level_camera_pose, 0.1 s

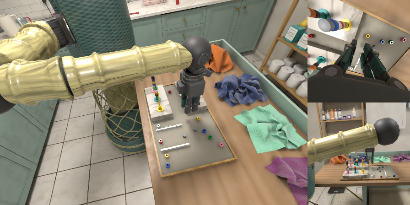R 89 471 387, 0 100 0, 26 0 -97, 22. Camera 1383, -8 75 66, 99 11 0
R522618347500600500526500403022

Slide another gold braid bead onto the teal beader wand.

R528624343500600499526499403022
